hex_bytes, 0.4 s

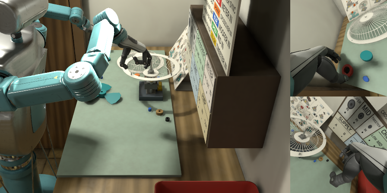R -30 614 1150, 0 100 0, 100 0 8, 40, tips 15 9 115, 15 84 117, 6 44 74. L -263 804 1763, 0 100 0, -76 0 -65, 55, tips 15 -12 125, 24 -82 125, 7 -82 125. Base. Camera 1671, 0 54 84, 100 -1 0

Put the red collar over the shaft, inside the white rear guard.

80080080080080080097480080080080080080080080080080580B98F8008008006BE800800800800800800800800800800800800
